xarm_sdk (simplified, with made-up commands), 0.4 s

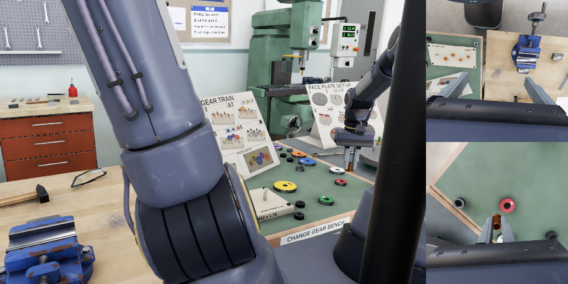R 483 -540 64, 1 -1 -100, 58 81 0, 15. L 402 192 418, 0 0 -100, 0 100 0, 110. Base. Camera -228 328 449, 86 -43 -29, -45 -90 1
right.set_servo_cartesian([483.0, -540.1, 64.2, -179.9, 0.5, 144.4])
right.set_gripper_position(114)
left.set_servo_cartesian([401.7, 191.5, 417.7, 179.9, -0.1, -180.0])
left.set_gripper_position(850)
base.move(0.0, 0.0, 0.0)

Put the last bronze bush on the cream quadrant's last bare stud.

right.set_servo_cartesian([477.4, -438.8, 81.9, -179.9, 0.2, 145.1])
right.set_gripper_position(0)
left.set_servo_cartesian([402.0, 192.2, 417.6, 180.0, -0.1, -180.0])
